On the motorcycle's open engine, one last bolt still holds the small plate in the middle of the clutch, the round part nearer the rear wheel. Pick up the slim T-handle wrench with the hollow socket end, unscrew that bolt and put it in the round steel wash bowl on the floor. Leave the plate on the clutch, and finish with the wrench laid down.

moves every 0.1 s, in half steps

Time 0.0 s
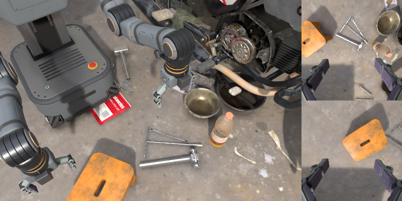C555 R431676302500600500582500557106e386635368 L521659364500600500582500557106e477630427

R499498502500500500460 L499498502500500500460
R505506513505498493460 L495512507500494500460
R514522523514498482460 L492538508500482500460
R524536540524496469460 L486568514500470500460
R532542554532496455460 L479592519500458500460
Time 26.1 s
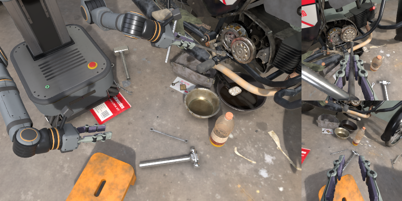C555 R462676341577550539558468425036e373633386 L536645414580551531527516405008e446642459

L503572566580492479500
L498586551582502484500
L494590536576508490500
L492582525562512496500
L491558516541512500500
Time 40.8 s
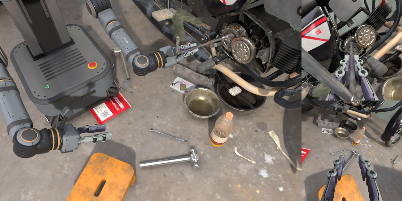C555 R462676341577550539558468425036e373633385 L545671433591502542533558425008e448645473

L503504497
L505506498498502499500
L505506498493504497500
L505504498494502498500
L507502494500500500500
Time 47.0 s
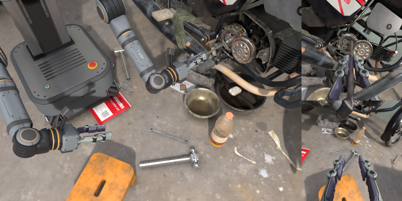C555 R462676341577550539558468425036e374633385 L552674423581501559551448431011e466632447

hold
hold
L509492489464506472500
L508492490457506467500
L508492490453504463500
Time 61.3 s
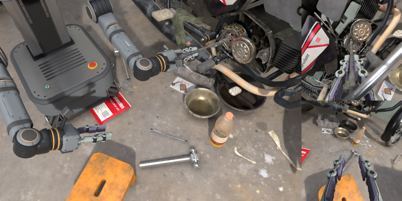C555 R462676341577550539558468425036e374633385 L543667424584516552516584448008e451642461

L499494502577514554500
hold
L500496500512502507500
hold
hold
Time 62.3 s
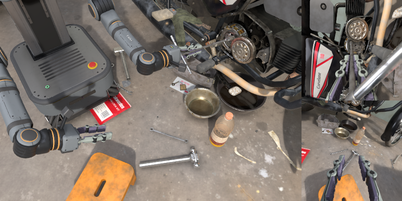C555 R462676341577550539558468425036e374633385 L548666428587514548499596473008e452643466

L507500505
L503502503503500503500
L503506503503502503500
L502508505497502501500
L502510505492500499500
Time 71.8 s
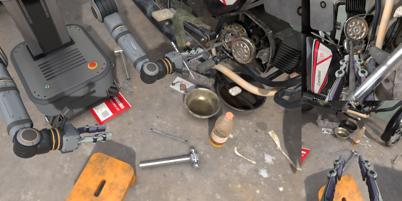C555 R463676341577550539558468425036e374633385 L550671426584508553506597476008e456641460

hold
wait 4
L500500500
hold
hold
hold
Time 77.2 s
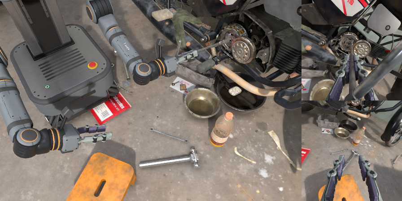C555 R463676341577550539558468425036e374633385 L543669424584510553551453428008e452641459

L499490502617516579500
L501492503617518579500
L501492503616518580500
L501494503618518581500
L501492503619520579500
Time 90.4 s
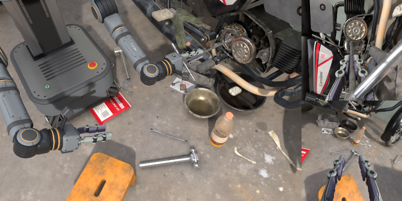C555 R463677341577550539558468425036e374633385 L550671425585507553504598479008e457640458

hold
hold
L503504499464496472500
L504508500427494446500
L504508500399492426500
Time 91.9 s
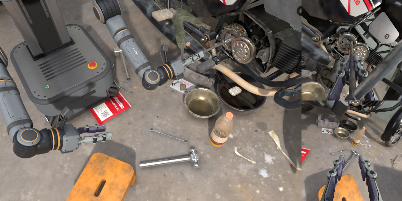C555 R462677341577550539558468425036e374633385 L550673425583501555535422448008e460637454

L499498502388496426500
L498500504388496426500
L499500502388496426500
L499500502387496423500
L500498500387496423500
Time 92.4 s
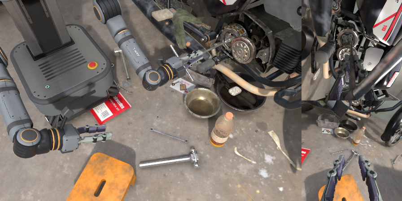C555 R462677341577550539558468425036e374633385 L550673425582502557482406529008e461637453

L500498500387496423500
L500498500388496426500
L500498500388496426500
L500500500388496426500
L500500500389494424500
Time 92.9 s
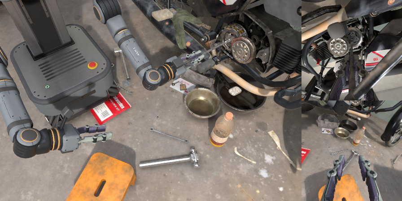C555 R462676341577550539558468425036e374633385 L550673425582504557445480581008e460637453

L500498500387494423500
L500496500386496425500
L500496500393496428500
L494498498426498450500
L489498495
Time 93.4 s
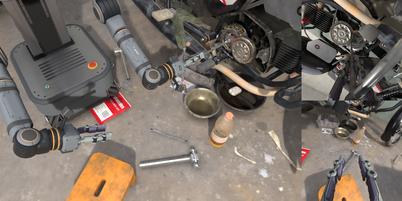C555 R462677341577550539558468425036e374633385 L550673424583505555457569558008e460638454

L483498495498500499500
L478496495522502515500
L479494498556504538500
L483494499586506559500
L486492503608506573500
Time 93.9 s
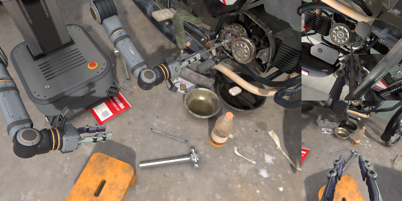C555 R462676341577550539558468425036e374633385 L546673423583506555449546573008e456639455

L488492504615506578500
L488490504619506579500
L488492504619506579500
L487490501619508579500
L488490502618508581500
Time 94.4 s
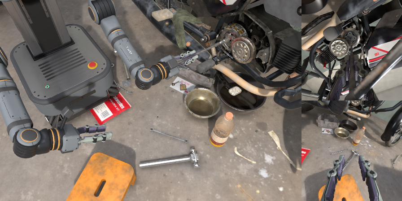C555 R462677341577550539558468425036e374633385 L543672423582506556456444570008e454640455

L493490501618510581500
L497490503617510579500
L498490504617512579500
L499490502619512579500
L501490503619512579500
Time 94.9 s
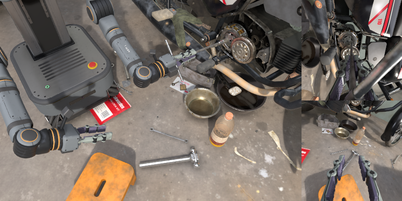C555 R462677341577550539558468425036e374633385 L542670424583507555511401495008e452641457

L502490501619512579500
L502490501617514579500
L502490501616514580500
L502490501616516580500
L502492501619516579500
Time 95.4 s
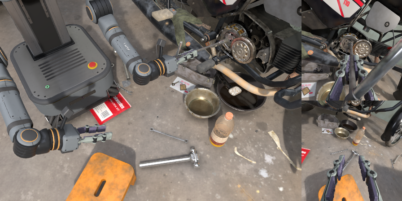C555 R462677341577550539558468425036e374633385 L542668423584510553553462424008e451641459

L502492501619518579500
L502492501619518579500
L502492501617518579500
L500494500617520579500
L500494500617520579500
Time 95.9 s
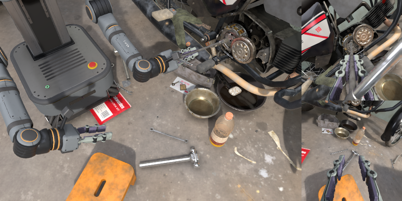C555 R462677341577550539558468425036e374633385 L543667423584513552533563430008e451642460

L499494502611520576500
L501494503577514554500
L501496503
L502498501512502507500
L500498500
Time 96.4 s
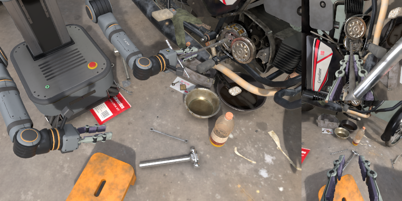C555 R462677341577550539558468425036e374633385 L543667423584517552499596471008e451642460

hold
L500498504500502500500
L513498516503508499500
L523498527505514498500
L524496525505512498500
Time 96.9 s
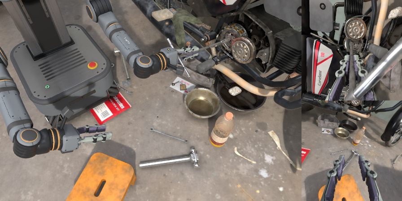C555 R462677341577550539558468425036e374633385 L545666425586516549498596473008e451643464

L517496518
L510496508
L506496507500502500500
L502500505501502503500
L500504504503502503500
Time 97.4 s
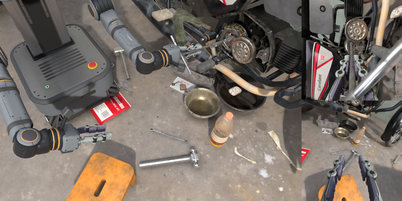C555 R462677341577550539558468425036e374633385 L547666427588515546496597475008e451643467

L499508502498500499500
L500510500493500495500
L503510499495500496500
L503512497500500500500
L507512494504496502500
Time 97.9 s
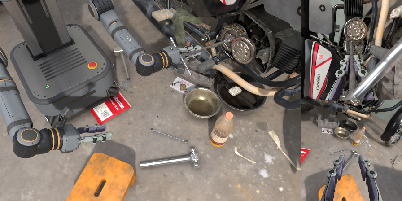C555 R462676341577550539558468425036e374633385 L547668427588513546499597474008e452643466

L508512492505494498500
L511514489504492495500
L511512489505490493500
L508508492
hold
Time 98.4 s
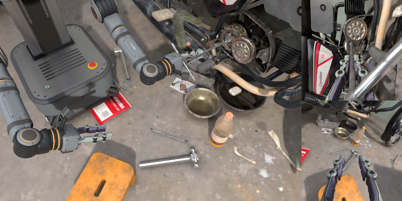C555 R463677341577550539558468425036e374633385 L550671425585507552505598479008e457640458

hold
hold
hold
L503504499463496474500
L503508499427492446500
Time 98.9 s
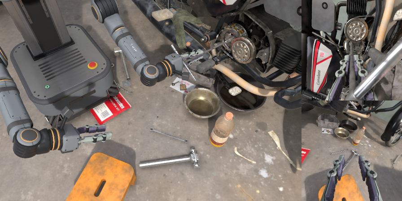C555 R462676341577550539558468425036e374633385 L550672425585506553513594469008e457640458

L503506499398492428500
L501502503391494424500
L499498502388494426500
L498496504388494426500
L498498504388496426500
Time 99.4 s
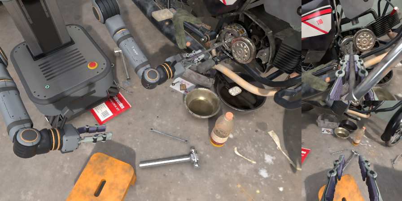C555 R462677341577550539558468425036e374633385 L550672425584502554552523418008e459638455

L498498504389496424500
L498498504389496424500
L498498504387494423500
L498500504387496423500
L498500504389496424500
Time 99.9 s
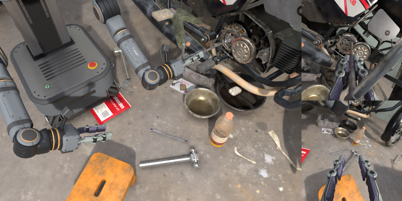C555 R462677341577550539558468425036e374633385 L549673425583501556539429442008e460638454

L499500502389496424500
L499500502388496426500
L499500502389494424500
L499500502389494424500
L499500502389494424500
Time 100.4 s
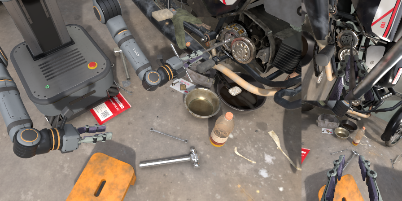C555 R463677341577550539558468425036e374633385 L549673425582502558488403520008e461637453

L499500502387496423500
L500500500387496423500
L500498500389496424500
L500498500388496426500
L500498500388496426500
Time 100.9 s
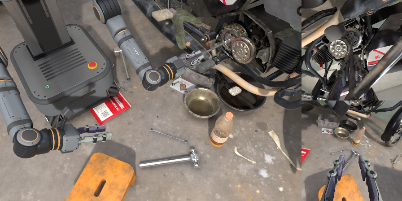C555 R463677341577550539558468425036e374633385 L550674425582505557446470579008e461637453

L500498500389494424500
L500498500389494424500
L500496500389494424500
L500496500393494428500
L494496498426496450500
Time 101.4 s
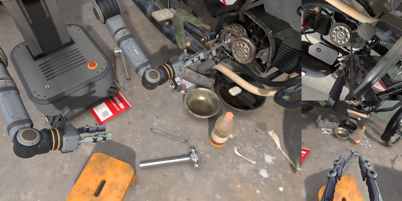C555 R462677341577550539558468425036e374633385 L550674424583506555454564562008e460638454

L489496495
L481496494498500499500
L478496495522502515500
L479496498556504538500
L482494501587506557500
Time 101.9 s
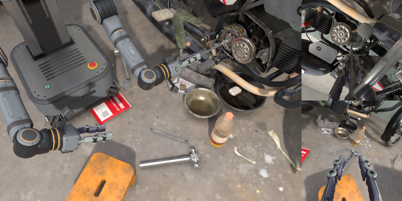C555 R462677341577550539558468425036e374633385 L546673423583507555450553569008e457639455

L486492503608506573500
L488492504615506578500
L488492504616506580500
L488492504616506580500
L486490503618508581500
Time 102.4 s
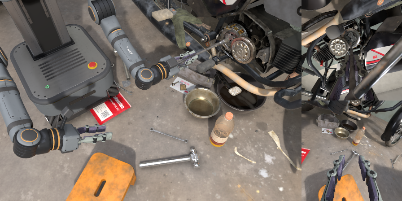C555 R462677341577550539558468425036e374633385 L543672423582507557453453574008e455639455

L488490502619510579500
L492490503619510579500
L497488503619510579500
L498488504618510581500
L499488502616512580500
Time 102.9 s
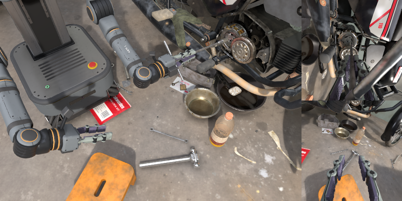C555 R462677341577550539558468425036e374633385 L542670424582507556506400503008e453640457

L502490501616512580500
L502490501617514579500
L502490501619514579500
L502490501619516579500
L502490501619516579500
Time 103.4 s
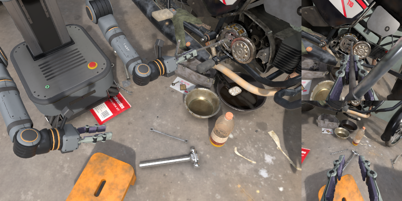C555 R462677341577550539558468425036e374633385 L542668423584508554551454428008e451641458

L502492501616516580500
L502492501616516580500
L503492499616518580500
L502492501617520579500
L502494501617520579500
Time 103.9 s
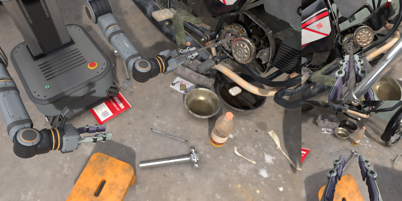C555 R463677341577550539558468425036e374633385 L543667423585513552537555425008e451642460

L502494501617520579500
L502494501611520576500
L500494500577514554500
L499496502541508528500
hold
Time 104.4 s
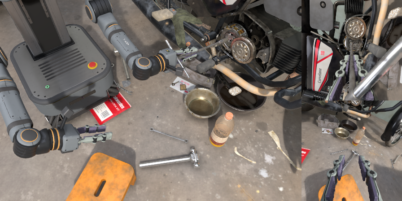C555 R462677341577550539558468425036e374633385 L543666423584517552498596472008e451642460

hold
hold
L514498514503508497500
L526498526506514496500
L528498527
L519498517
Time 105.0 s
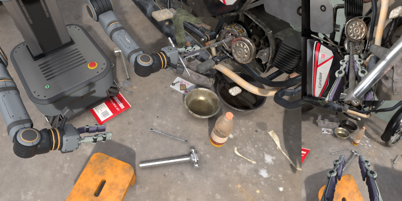C555 R463676341577550539558468426036e374633385 L546666426587514547498597475008e451643465

L510496508500502500500
hold
L502500505501504503500
L501504503
L501508503497502501500
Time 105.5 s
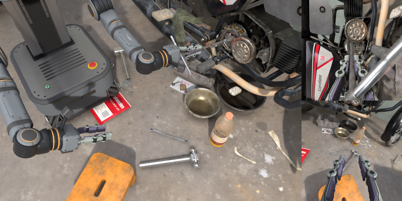C555 R462676341577550539558468425036e374633385 L547667427588515545496597475008e451643467

L502510501493498497500
L503510499494498498500
L503512497500498500500
L504512495504498500500
L508512492505494498500
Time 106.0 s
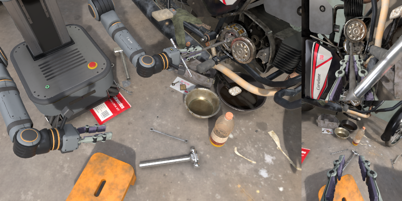C555 R462676341577550539558468425036e374633385 L548669427588512547500597475008e453643465

L511514489504492495500
L511512489504490495500
L508508492
L503504497
hold
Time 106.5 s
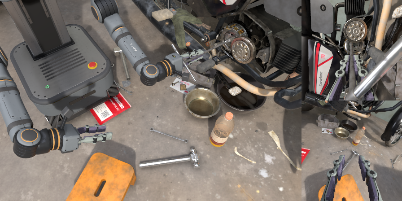C555 R463677341577550539558468425036e374633385 L550671425585507552504598479008e457640458

hold
hold
L504504502463496474500
L508508501427492446500
L507506503398492428500
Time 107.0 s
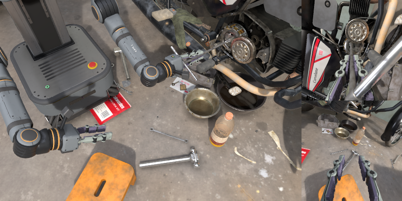C555 R462677341577550539558468425036e374633385 L550672425585505553518591462008e458639457

L507500505390494426500
L502496505385496427500
L500496504386496425500
L498498504386496425500
L498500504388496426500
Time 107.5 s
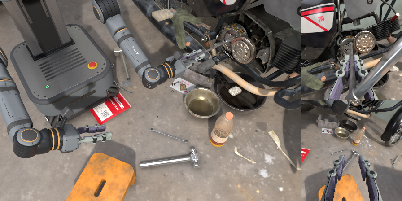C555 R462677341577550539558468425036e374633385 L550672425584501554553513416008e459638455

L498500504388496426500
L498500504388494426500
L498500504386494425500
L498500504387494423500
L498500504387494423500
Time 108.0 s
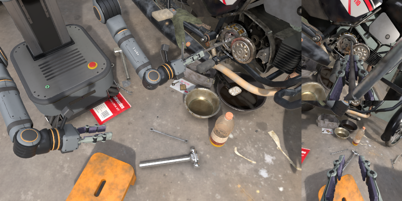C555 R463676341577550539558468425036e374633385 L550673426583501556536422449008e460637454

L498500504389494424500
L498500504389494424500
L498500504389494424500
L501502503388494426500
L502502501388494426500
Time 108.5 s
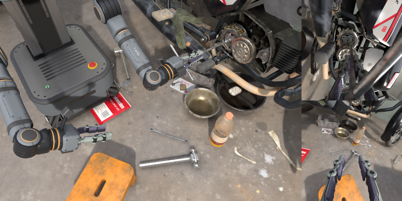C555 R463677341577550539558468425036e374633385 L550673426582502558482406529008e461637453

L502500501386494425500
L502500501386494425500
L502500501386494425500
L503500499388494426500
L503500499388494426500
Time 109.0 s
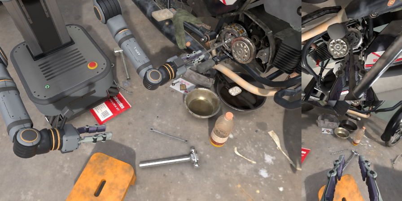C555 R462677341577550539558468425036e374633385 L550674425582506557444481581008e461637453

L501498498388494426500
L500498500388494426500
L500498500393494428500
L500498500426496450500
L500498500461496475500
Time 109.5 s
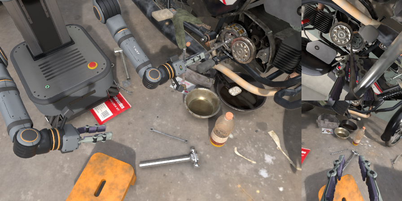C555 R463677341577550539558468425036e374633385 L551674425583506555456569558008e460638455

hold
L499498502
hold
hold
L498500499500498500500
L496502494501496498500
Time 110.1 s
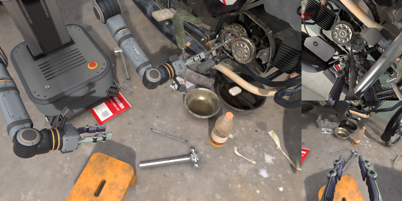C555 R462677341577550539558468425036e374633385 L551674424583506555459573555008e460638454

L490504492
L485506489503498497500
L483506489507500499500
L481506488514500502500
L479504487526500511500
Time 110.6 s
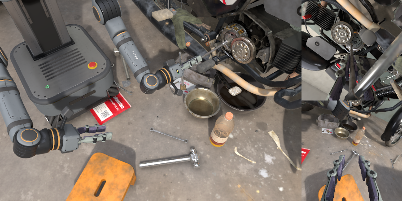C555 R462677341577550539558468425036e374633385 L547676422582503557458570558008e461635450

L476500486537498515500
L472494484545498521500
L472490484547498522500
L480490490534498516500
hold
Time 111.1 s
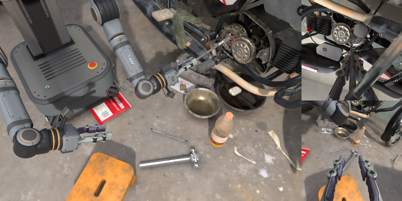C555 R462677341577550539558468425036e374633385 L542675418582496557449543575008e460633444

L497496501
hold
hold
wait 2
L498496506
hold
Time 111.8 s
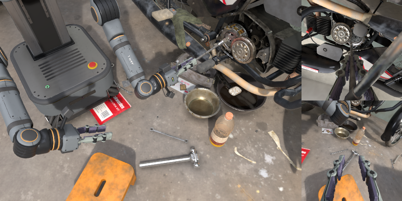C555 R463677341577550539558468425036e374633385 L542675418582496558449542575008e460632444

hold
hold
hold
L484502517513502495500
L465508533524504490500
L441518549538508486500
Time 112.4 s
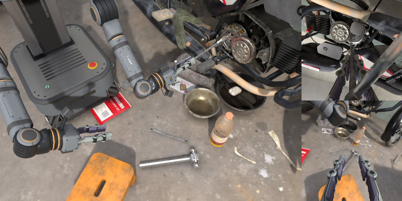C555 R463677341577550539558468425036e374633385 L540676421582491556451539578008e459634446

L430522549545514484500
L431524536548524483500
L442526515544534488500
L463526485536542496500
L483528456528548505500
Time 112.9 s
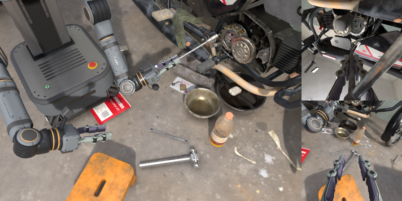C555 R462676341577550539558468425036e374633385 L527682426589467532471514595008e449641457

L500528431521552513500
L512530414515552521500
L512538408512550529500
L511548411511544537500
L500574437508534544500
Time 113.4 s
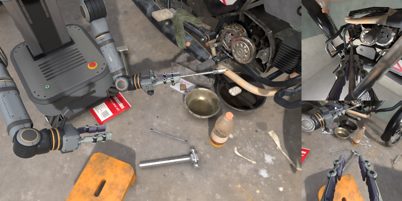C555 R462677341577550539558468425036e374633385 L528690409598481493507500600008e444643464

L491596468503520551500
L486612507498502553500
L484616534496486552500
L483614551494474552500
L482604555492468546500
